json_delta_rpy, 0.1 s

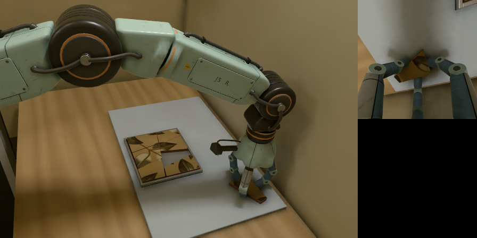R 627 -183 25, 0 0 -100, 79 61 0, 43, tips 0 -28 147, 26 15 147, -26 16 147. Base. Camera 218 -543 580, 40 70 -59, 88 -46 6

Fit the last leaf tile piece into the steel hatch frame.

{"arm": {"grip": 0.19}}
